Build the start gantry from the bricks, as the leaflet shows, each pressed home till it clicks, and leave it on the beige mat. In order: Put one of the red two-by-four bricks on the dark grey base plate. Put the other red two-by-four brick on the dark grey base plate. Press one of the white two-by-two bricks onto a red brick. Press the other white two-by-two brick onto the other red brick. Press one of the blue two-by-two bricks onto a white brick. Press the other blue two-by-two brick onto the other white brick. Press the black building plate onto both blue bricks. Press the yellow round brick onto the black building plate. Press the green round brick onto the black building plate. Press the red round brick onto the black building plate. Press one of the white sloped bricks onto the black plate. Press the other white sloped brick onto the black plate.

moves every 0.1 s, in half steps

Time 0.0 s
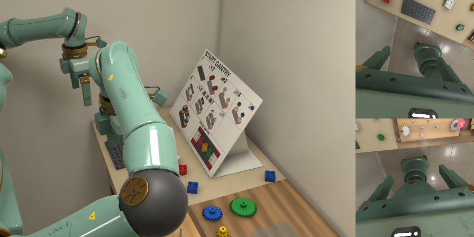C533 R468627406500600500548500412110e489590339 L425639496500600500548500412110e358603514

hold
B501499498
B504495493
R500500498 B508490485
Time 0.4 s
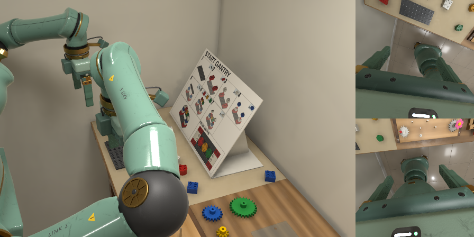C533 R469627405500600500546500411110e489590337 L428639495500600499547500412110e360603514

L504498497 B511486477
R504500497 B515481471
B518477465
B520474460
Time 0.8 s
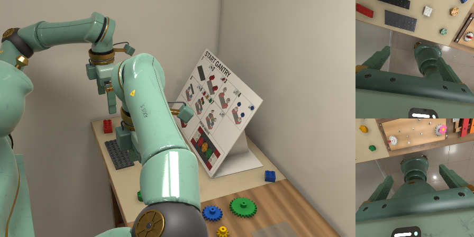C533 R482627391500600500538500408110e495590324 L449639485500600499539500408110e381603510

B521472457
B523471455
B523470454
B523470454
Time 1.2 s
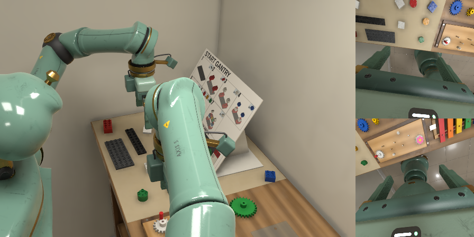C533 R497627369500600500525500403110e501590301 L477639466499600500526500403110e413603501

B522471456
B520473459
B518476464
B516480469
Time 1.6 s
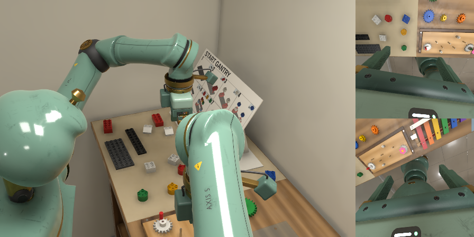C533 R507627350500600500515500401110e504590280 L498639449499600500516500401110e440603489

B513484475
B509489482
L496500501 B505494490
hold
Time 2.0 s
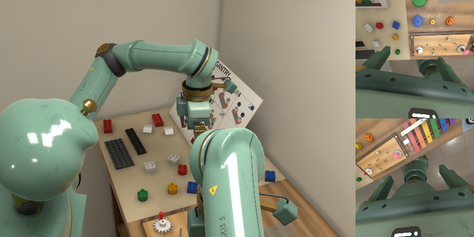C533 R511627340500600500509500400110e504590270 L508639439499600500510500401110e453603482

hold
hold
hold
L494504522500492498460
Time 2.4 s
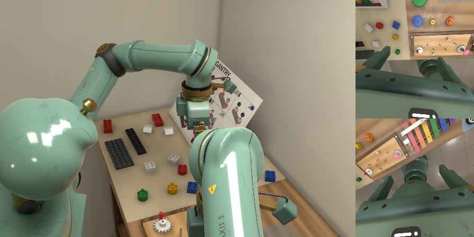C533 R511627340500600500509500400110e504590270 L507640439499600500511500401109e453603482

L487508549501484496460
L479514583501472494460
L475520605502460491474
L473524617504454491500
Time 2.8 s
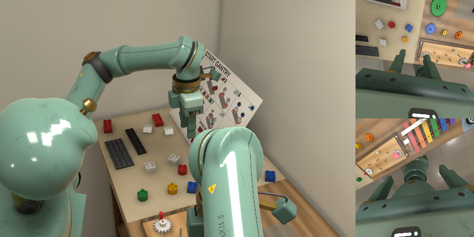C533 R511627340500600500510500400110e504590270 L503643458505600501534499406044e442612488

L472524621504454491500
L472526621506454491500
L472528621507454493500
L472528621509454492500
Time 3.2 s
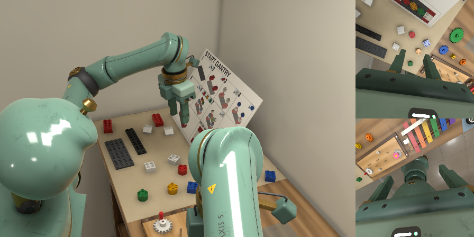C533 R511627340500600500510500400110e504590270 L498649484509599506563499422044e430625491

L470528622509454492500
L469530624509454494500
L470532622509454494500
L470536622511454496500
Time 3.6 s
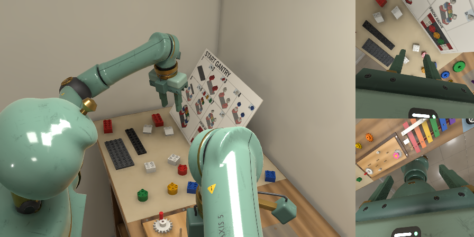C533 R511627340500600500510500400110e504590270 L492656509510598515585499447044e423633491

L470538622511454496500
L470542618511454496500
L470546618513452495500
L471550615514454497500
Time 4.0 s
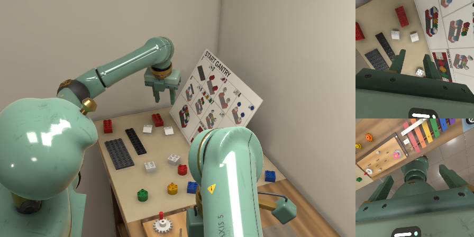C533 R511627340500600500510500400110e504590270 L486665531506597524597500475044e421635490

L470556612514454499500
L471566603514454499500
L473574595512454500500
L480582577512458500500
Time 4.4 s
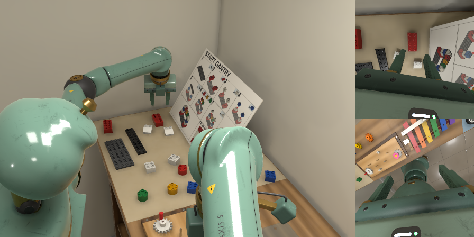C533 R511627340500600500510500400110e504590270 L479681555495595532599501513044e426632491

L486582556512464500500
L492568532510474500500
L496548513506486499500
L501524504502494500500
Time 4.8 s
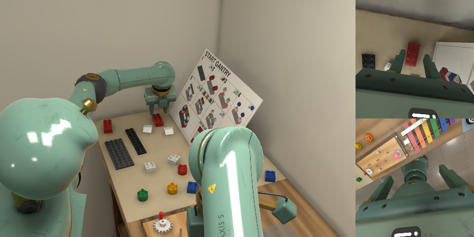C533 R511627340500600500510500400110e504590270 L477694561489593535596501529044e434630491

hold
hold
hold
L500500498
hold
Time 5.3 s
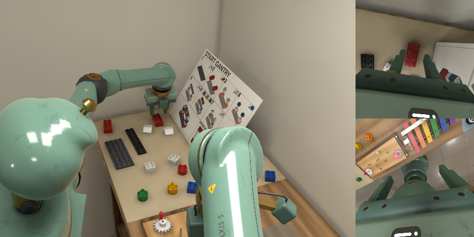C533 R511627340500600500510500400110e504590270 L478695561488593535596501529044e435630491

L498502498
L493508495502500498500
L491516496
L493526497
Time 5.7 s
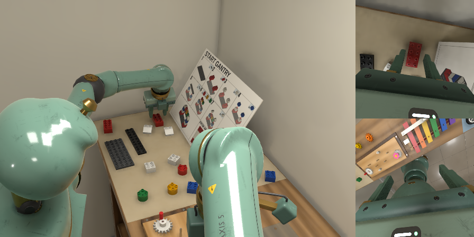C533 R511627340500600500510500400110e504590270 L477697561489593536596500529044e432631491

L498528500
L500522500
L500512498500500500460
L498504498500500500460
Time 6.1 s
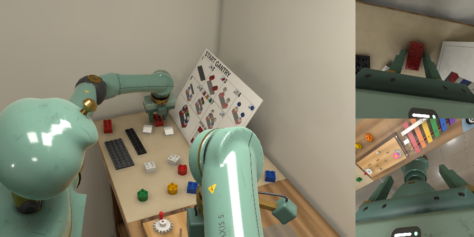C533 R511627340500600500510500400110e504590270 L477702561489593536596500529042e434632491

L498498500500500500460
L498498500500500500490
L500486500500500500490
L498466498500500500490
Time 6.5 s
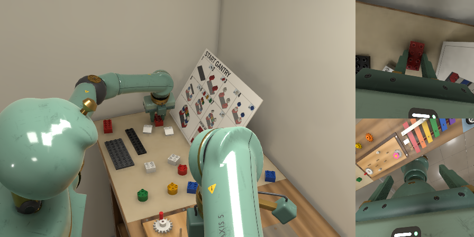C533 R511627340500600500510500400110e504590270 L476701561489593536596500529030e433632491

L490442490500512500500
L477422476500534500500
L456426460500556500500e382536488
L436450441500572500500e366552471
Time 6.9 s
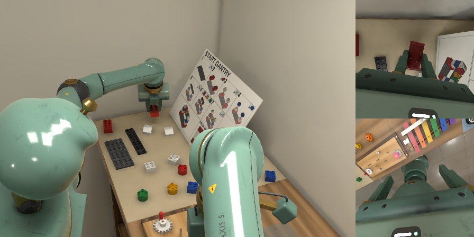C533 R511627340500600500510500400110e504590270 L472687556498593538600499507030e417636490

L423478429500582502500
L420502424500584502500
L420518422500584502500e393562433
L422530421498586500500e408566424
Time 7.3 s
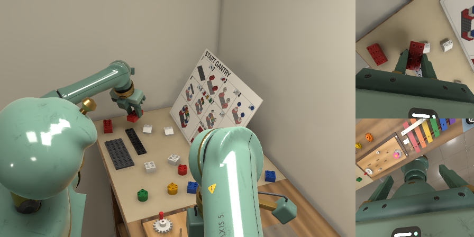C533 R511627340500600500509500400110e504590270 L456685540519592533586501449030e390649478

L428538424498584500500e429562426
L436542429498578500500e446550433
L449542445498562500500e466540448
L471538467498540500500e483530467
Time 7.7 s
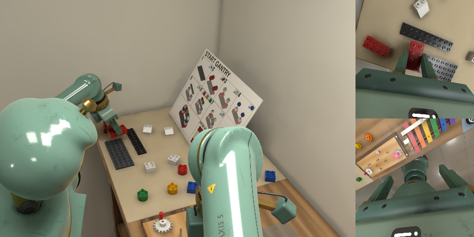C533 R511627340500600500510500400110e504590270 L442693526534592518547500412030e378660464

L487530484498522500500
L495514495500508500500
hold
hold
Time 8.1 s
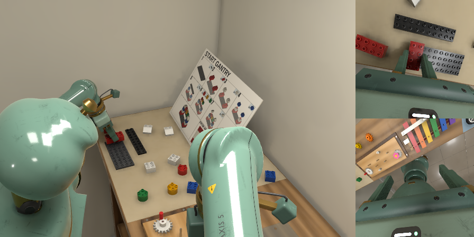C533 R511627340500600500510500400110e504590270 L441697524535593514539500408030e377663462

L500500500
L500502498
L497502496
L495504497
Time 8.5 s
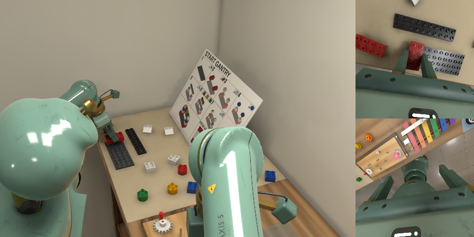C533 R511627340500600500510500400110e504590270 L440698524535593514539500408030e377663462

L496504499
L498504498
L500506500
L502512500
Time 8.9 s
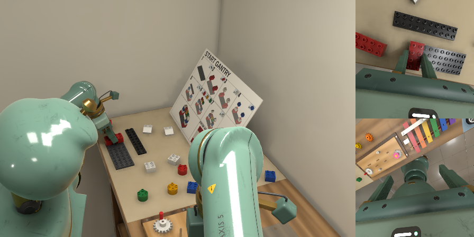C533 R511627340500600500510500400110e504590270 L440699524535593514539500408030e377664461

L502522500
L502528500
L502526502
L500518500
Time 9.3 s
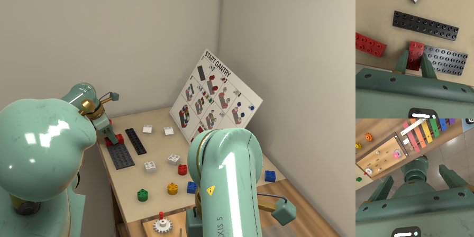C533 R511627339500600500510500400110e504590270 L440700524535592515539500408030e377664461

L500508500e502506498
L500504498498502502500e502504500
L500502498
hold
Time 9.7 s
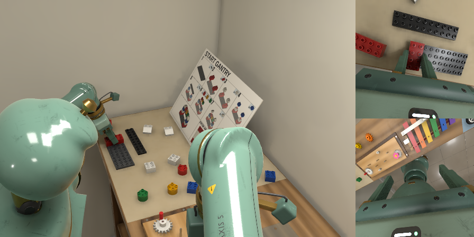C533 R511627340500600500509500400110e504590270 L440700524535593515538500408030e377664461

hold
L500502500498500500510
L500502500498500500509
hold
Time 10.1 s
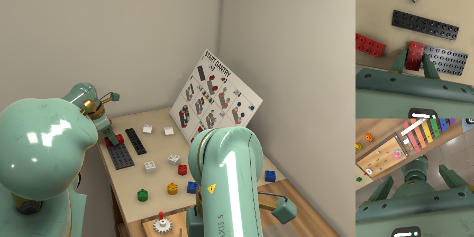C533 R511627340500600500510500400110e504590270 L440700524535593514538500408039e377664461

hold
L498488498
L498470500
L494456513499502506500
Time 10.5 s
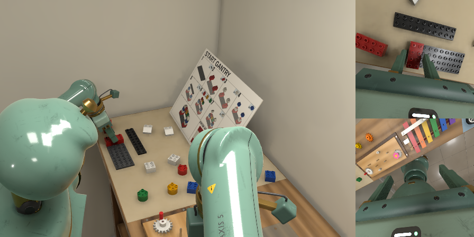C533 R511627340500600500510500400110e504590270 L440696524534593514538500408039e377662462

L487450537495508515500e517446546
L477458561490514524536e541436567
L473478581490518531500e563438575
L471500585490518532500
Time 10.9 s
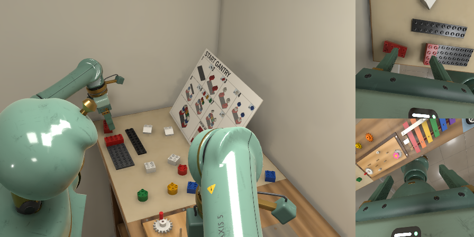C533 R511627340500600500510500400110e504590270 L435689538518598505528499404075e385650474

L472516579492518534500
L475526560495514529500
L484530534497508519500
L490522514500504510500
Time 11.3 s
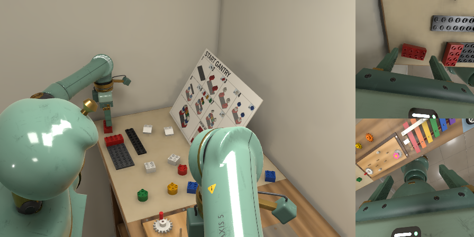C533 R511627340500600500510500400110e504590270 L431695549501600499520499402075e399643484

L495510505
hold
hold
hold
L495506497
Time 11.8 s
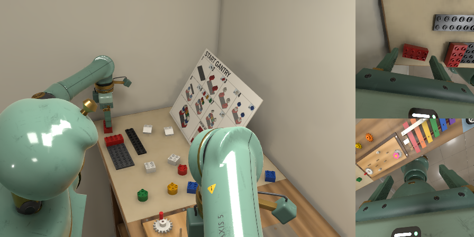C533 R511627340500600500510500400110e504590270 L431695549500600500519500402075e400643484

L493512493
L495522495
L498528498e499518494
L498526500
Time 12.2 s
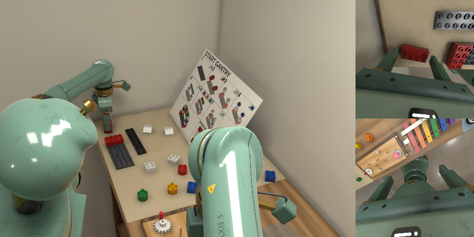C533 R511627340500600500510500400110e504590270 L430700548500600500519500402075e399645483

L500516500502500498460
L500506500502500500460
L500502498500500500460
L500500500500500500490
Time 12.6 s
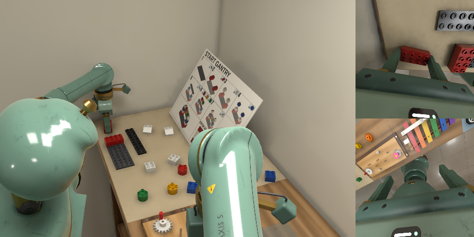C533 R511627340500600500510500400110e504590270 L430702548500600500519500402062e399646483

L500496500500500500490
L500478498500500500490
L504460489500504500500
L516450456500522500500
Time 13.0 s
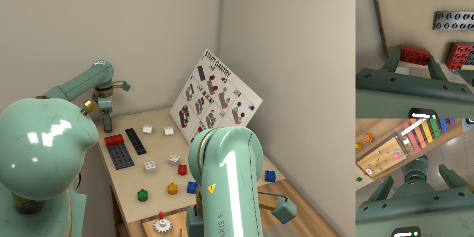C533 R511627340500600500510500400110e504590270 L431698547500600500518500402062e397645483

L530452425500542500500
L537464403498562500500e454504474
L541478396498574500500e465514476
L545490394498578500500e472514479
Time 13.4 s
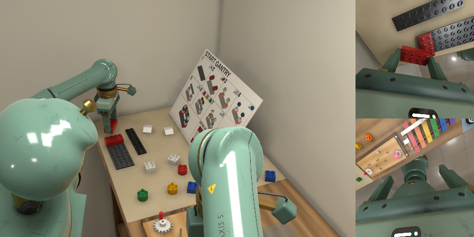C533 R511627340500600500509500400110e504590270 L438690529500600501478501403062e388646478

L544496392498580500500e478514482
L544502390496580501500e483512485
L544508392496578501500e494516491
L538520403498574500500e498520492
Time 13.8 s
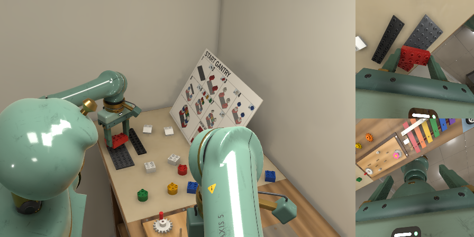C533 R511627340500600500510500400110e504590270 L447690506500600501428500431062e384649474

L533528416498566498500e500526492
L522534445498546498500e502530491
L512536475498528500500e503528493
L505522493e506518497
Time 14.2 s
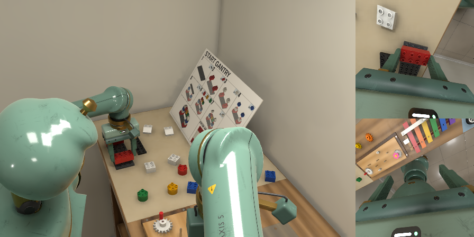C533 R511627340500600500510500400110e504590270 L452696495500600500409500458062e385654473

Le502510498
L500500498
hold
hold
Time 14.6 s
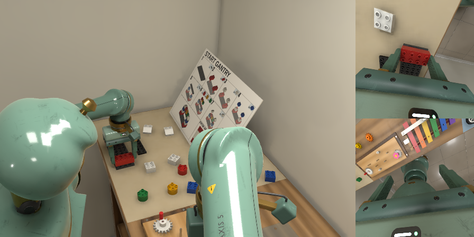C533 R511627340500600500510500400110e504590270 L452698494500600500408500461062e385656472

L498502500
L498506500
L498508500
L500510498
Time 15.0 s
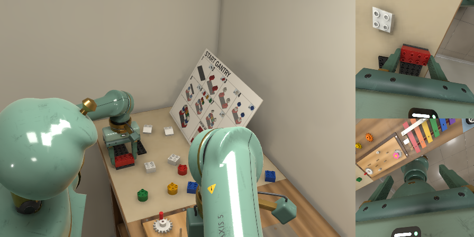C533 R511627340500600500510500400110e504590270 L452699494500600500408500461062e385656472

L500518498
L500526498
L500528498
L500522498
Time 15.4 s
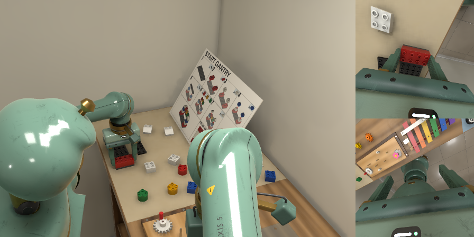C533 R511627340500600500510500400110e504590270 L452700494500600500408500461062e385656472

L500514498
L500506498
L500504498
hold
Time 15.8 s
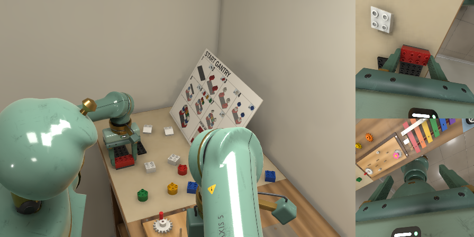C533 R511627340500600500509500400110e504590270 L452700494500600500408500461062e385656472

hold
hold
L500502498498500500510
L500502498498500500509
hold
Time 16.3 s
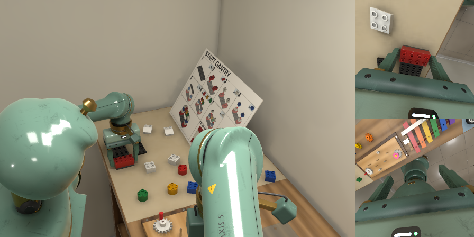C533 R511627340500600500509500400110e504590270 L452701494499600499408499461071e385656472

L500500500
L500488500
L500470500
L519458503500492500500e512474520
